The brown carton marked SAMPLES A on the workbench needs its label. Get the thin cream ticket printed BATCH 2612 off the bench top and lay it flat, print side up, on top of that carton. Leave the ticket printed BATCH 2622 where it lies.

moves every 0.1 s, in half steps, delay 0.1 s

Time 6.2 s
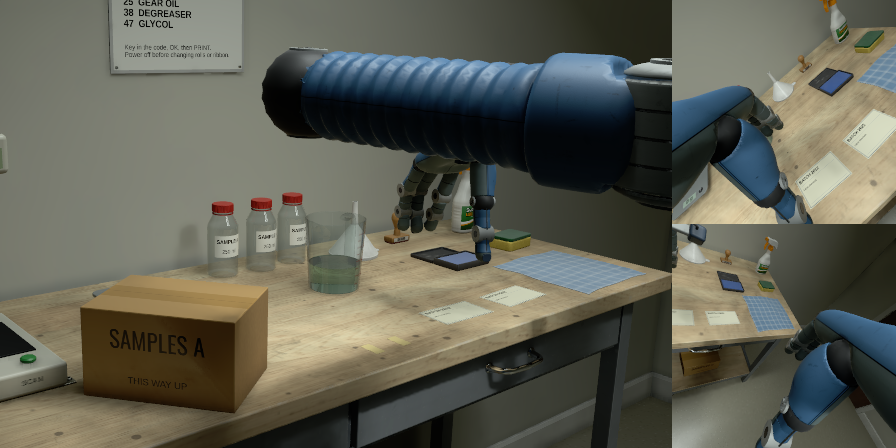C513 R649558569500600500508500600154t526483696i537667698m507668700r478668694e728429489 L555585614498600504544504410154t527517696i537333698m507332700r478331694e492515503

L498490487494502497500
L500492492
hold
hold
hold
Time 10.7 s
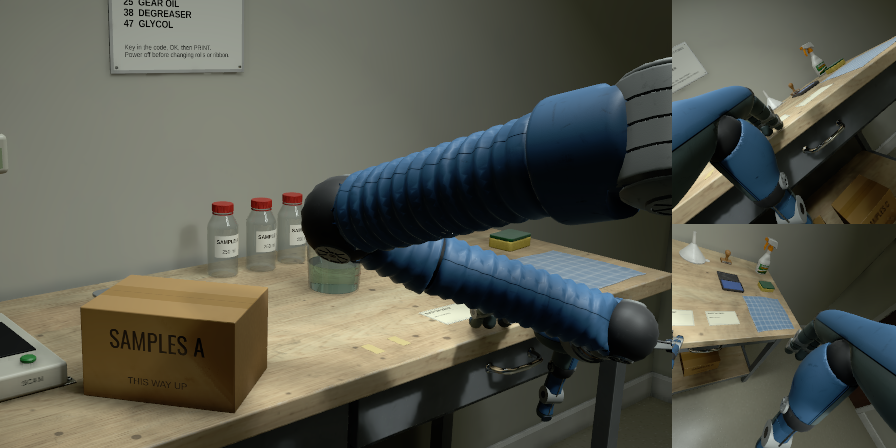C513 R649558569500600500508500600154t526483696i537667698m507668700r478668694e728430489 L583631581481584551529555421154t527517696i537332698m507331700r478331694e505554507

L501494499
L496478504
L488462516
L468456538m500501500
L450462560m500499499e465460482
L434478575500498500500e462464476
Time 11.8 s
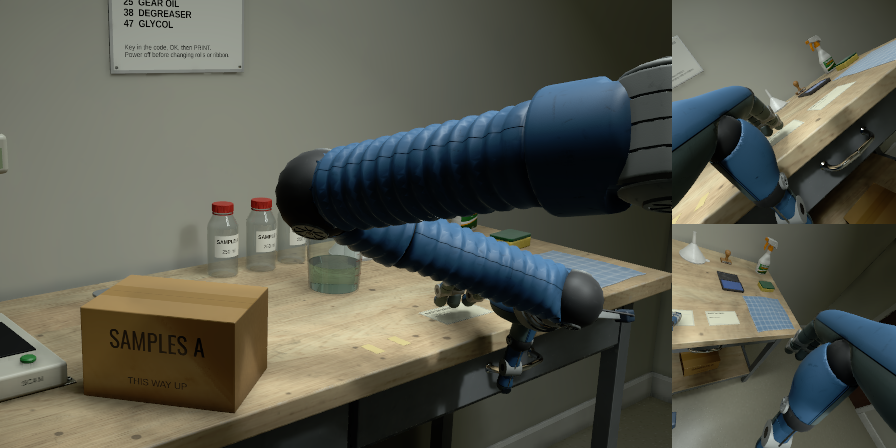C513 R649558569500600500508500600154t526483696i537667698m507668700r478668694e728429489 L569628599481585550529553421154t526518696i537333698m507332699r478331694e497546503

L496520504
L501516499
L503510497
hold
Lm500501501
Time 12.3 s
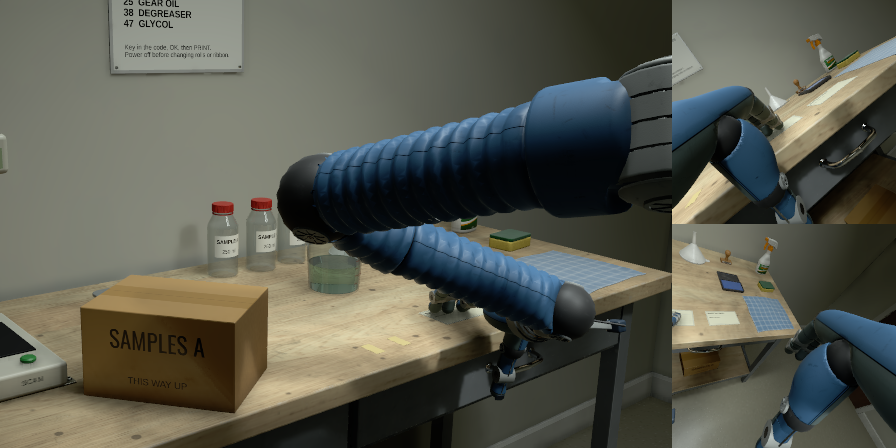C513 R649558569500600500508500600154t526483696i537667698m507668700r478668694e728429489 L568631600481584551529555422154t526518696i537332698m507331699r478331694e497547503

hold
Lm500502501
hold
L501502496i500502501
L507502490
L515502481m500503501
L528502466
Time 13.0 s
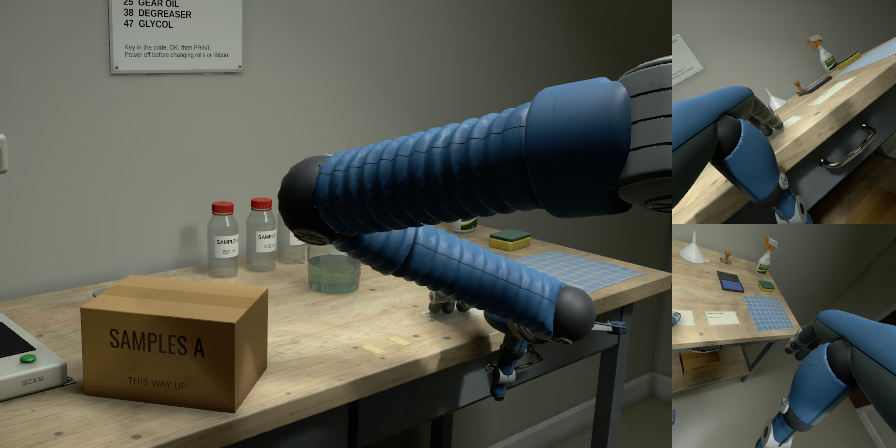C513 R649558569500600500508500600154t526483696i537667698m507668700r478668694e728429489 L568632600481583552529555422154t527517696i537332698m507331699r478331694e498547503

L541502450
L553502437
L558502431m501504500e525528515
L561502431m501505500e529532516
L557502435
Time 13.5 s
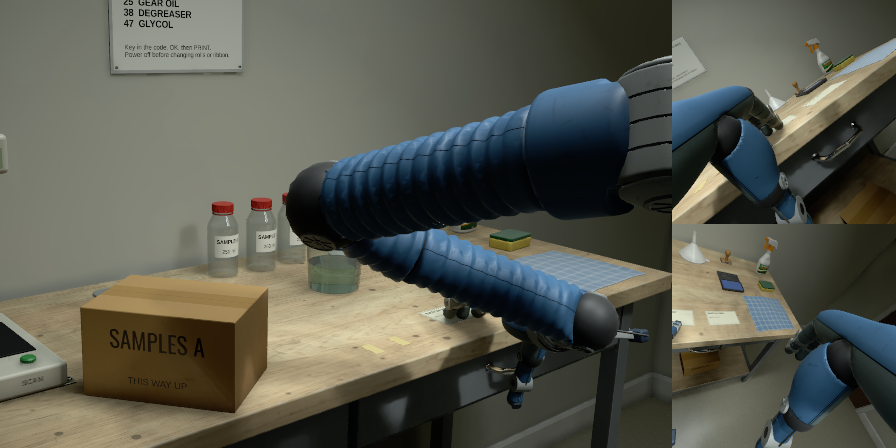C513 R649558569500600500508500600154t526483696i537667698m507668700r478668694e728429489 L575632592481583552529556422154t527518696i537333698m507331700r478331694e500550505

L549502444
L538502456
L524502471m500503501
hold
hold
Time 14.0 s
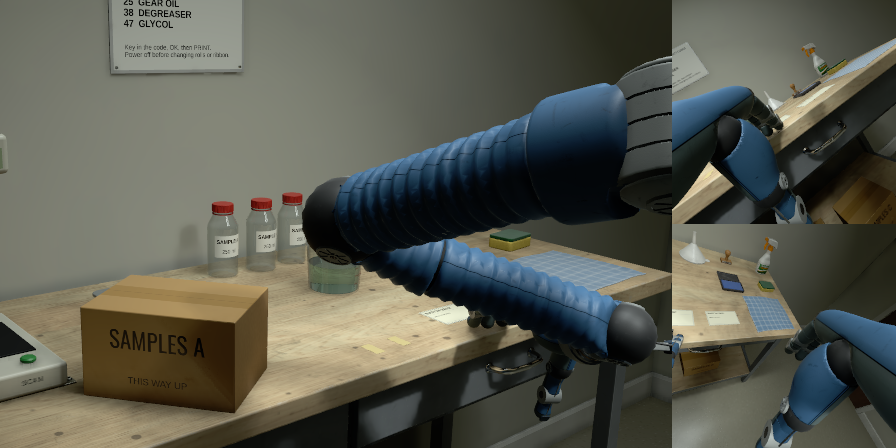C513 R649558569500600500508500600154t526483696i537667698m507668700r478668694e728429489 L583632582481583552529556422154t526518696i537333698m507332699r478331694e505555507

hold
hold
Lt499509497i501493498m500488498r499487496
Lt498518492i503495498m501487497r497487496
Lt498517493i504495498m501487497r497487495
Li503495498m500487496r498487495
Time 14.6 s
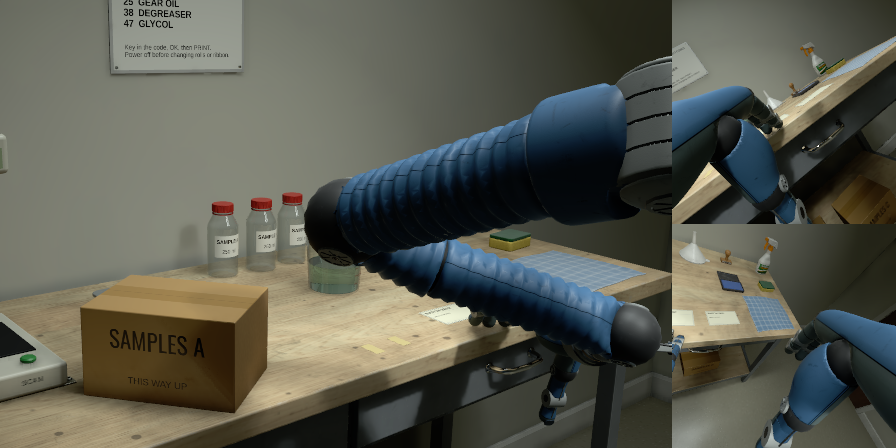C513 R649558569500600500508500600154t526483696i537667698m507668700r478668694e728429489 L584632581481584552529555422154t526526693i538329697m508322698r477321691e506555507

Lt500502500m500489497r499487494
Lt500501500i500494498r499488494
Li499494497m500495499r499488493
Li499495498m500496500r499488493
Li499493497m499496500r499491494
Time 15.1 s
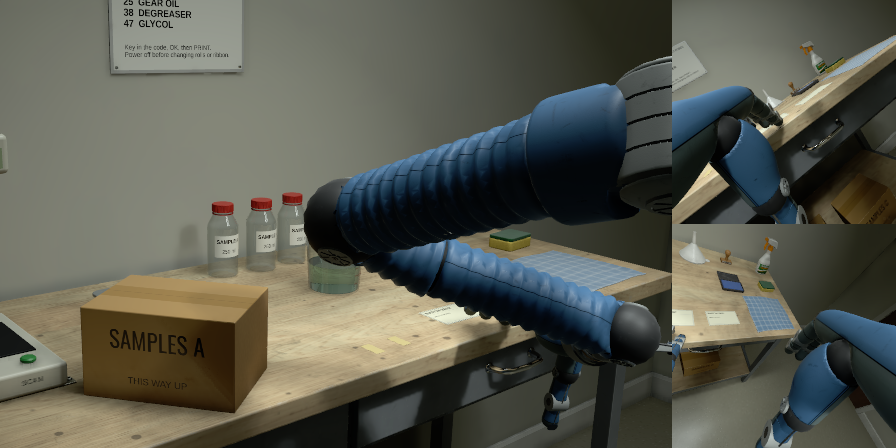C513 R649558569500600500508500600154t526483696i537667698m507668700r478668694e728429489 L584632581481584551529554421154t525532691i540324695m508308694r474302682e505555507

Li500490495m499496499r499494496
Li500494497m499495499r500496498
Li500495497m500495499
Li500495497r500499500
Li501495497
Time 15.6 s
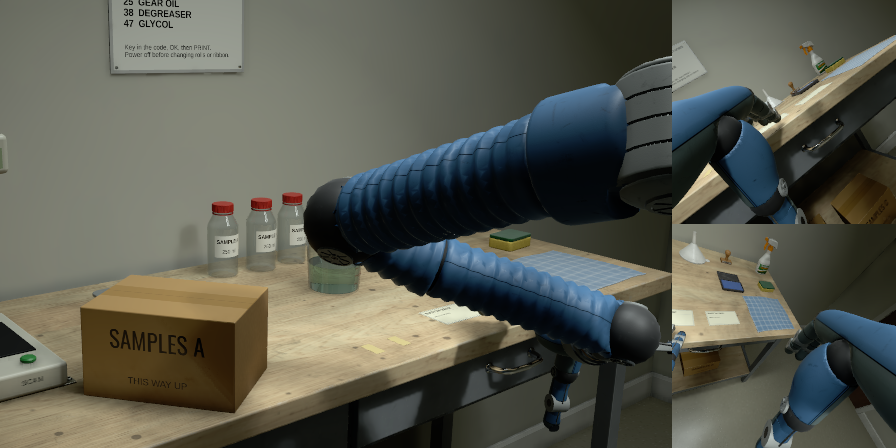C513 R649558569500600500508500600154t526483696i537667698m507668700r478668694e728429489 L584632581481584551529554421154t525536689i539316691m507299693r473291675e505555507

L500496500
L489490512500498500500
L474486528499496499500
L457478547496492499500
L440474562494490497500e473466488
L432472571493488496500e473464488
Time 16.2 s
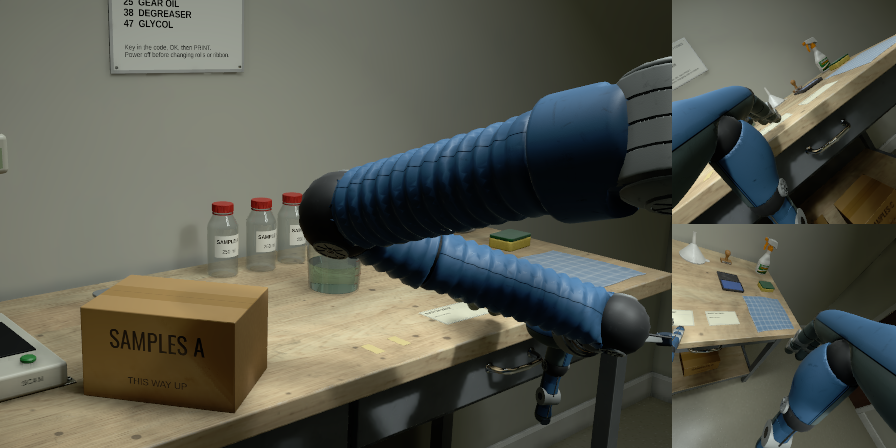C513 R649558569500600500508500600154t526483696i537667698m507668700r478668694e728429489 L579631586480585549531553421154t525536689i540316692m507299693r473291676e504553507

L426476574493486496500e474470487
L427484576493486496500
L426494574494488497500
L442508560497490497500
L458518543
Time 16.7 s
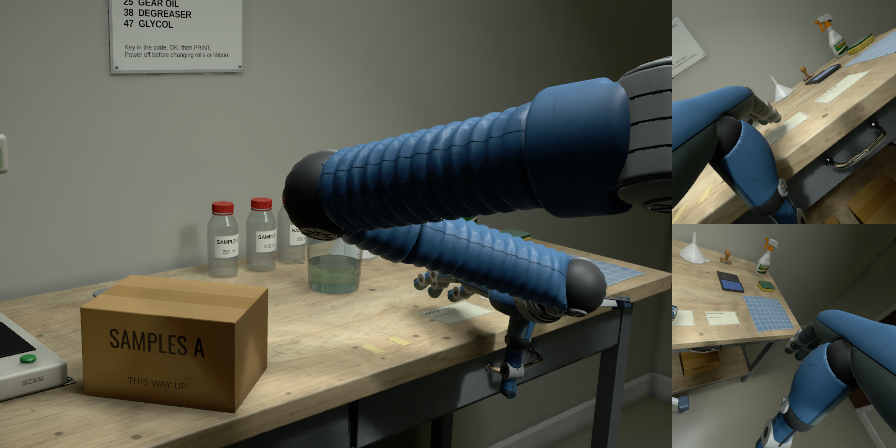C513 R649558569500600500508500600154t526483696i537667698m507668700r478668694e728429488 L565629600478588542540547421154t525536689i540316692m507299693r473291675e499546505

L477524522501496499500
L490524507
L499516499
L501508499
Li500494497
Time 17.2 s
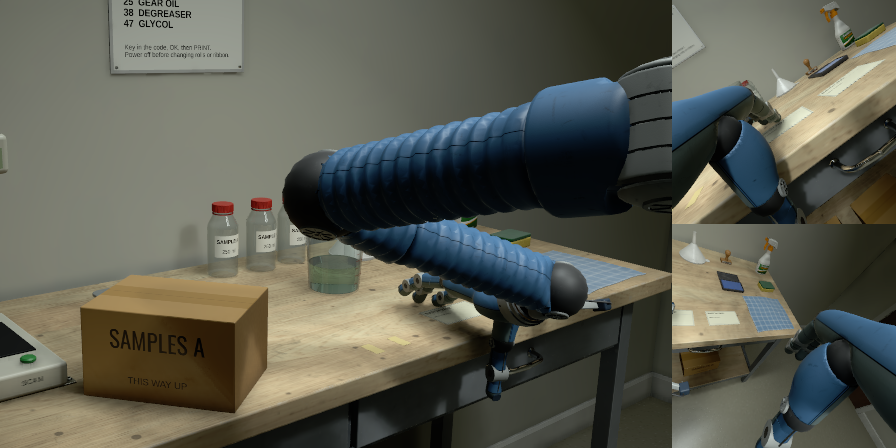C513 R649558569500600500508500600154t526483696i537667698m507668700r478668694e728429488 L561633605478588541542547422154t525536689i540316691m507299693r473291675e499546505

Li499494497
hold
Li500495497
L503496497i501495497
L504502496
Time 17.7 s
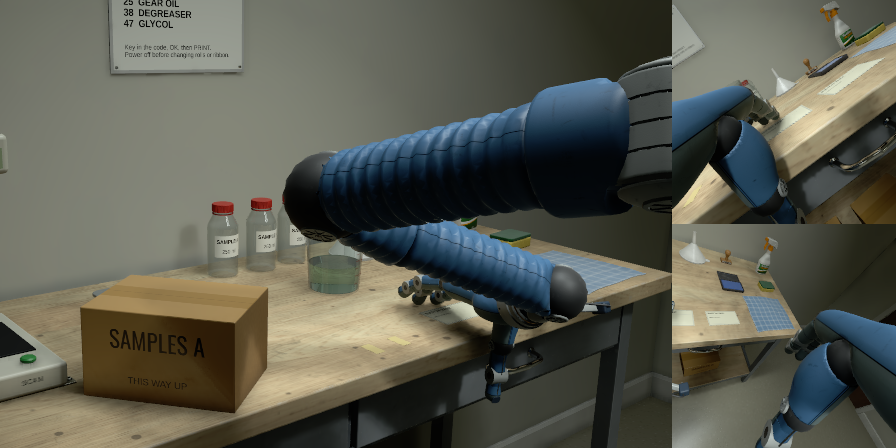C513 R649558569500600500508500600154t526483696i537667698m507668700r478668694e728429488 L561634605478588541542547422154t525536689i540308687m507299693r473291675e499547505

L505508494
L505510494
hold
L503502494m500502501
Lm500504502
